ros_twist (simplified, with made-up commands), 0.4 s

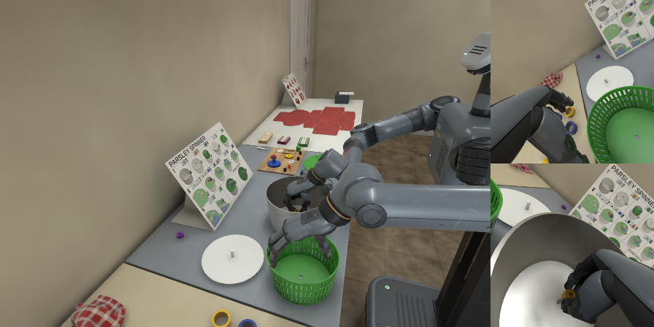R 549 203 55, -1 0 -100, 100 9 -1, 13, tips 17 30 123, 25 59 125, 6 60 124, -14 42 56. L 471 519 189, 1 0 -100, -97 -26 0, 96, tips 17 13 122, 29 -106 123, 6 -107 125, -18 -107 121. Base. Camera 385 961 662, 37 -80 -47, -92 -38 -7

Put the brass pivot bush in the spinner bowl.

right_twist: {linear: {x: 0.000, y: 0.000, z: -0.021}, angular: {x: 0.01, y: -0.01, z: 0.02}}
right_gripper: {position: 0.000}
right_thumb: {thumb_x: 0.000, thumb_y: 0.000, thumb_z: 0.000}
right_index: {index_x: 0.000, index_y: 0.000, index_z: 0.000}
right_middle: {middle_x: 0.000, middle_y: 0.000, middle_z: 0.000}
right_ring: {ring_x: 0.000, ring_y: 0.000, ring_z: 0.000}
left_twist: {linear: {x: 0.000, y: 0.000, z: 0.000}, angular: {x: 0.00, y: 0.00, z: 0.00}}
left_gripper: {position: 0.096}
left_thumb: {thumb_x: 0.000, thumb_y: 0.000, thumb_z: 0.000}
left_index: {index_x: 0.000, index_y: 0.000, index_z: 0.000}
left_middle: {middle_x: 0.000, middle_y: 0.000, middle_z: 0.000}
left_ring: {ring_x: 0.000, ring_y: 0.000, ring_z: 0.000}
cmd_vel: {linear: {x: 0.000, y: 0.000}, angular: {z: 0.000}}
